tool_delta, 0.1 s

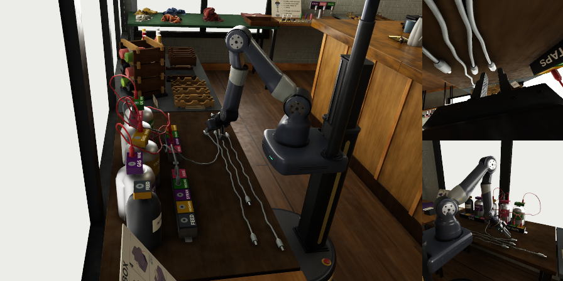R 45 843 1598, -35 71 61, -87 0 -50, 25. Base. Camera 891, 3 49 87, 100 -6 0

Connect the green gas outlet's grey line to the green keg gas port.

R499500529499500501500 B500500500
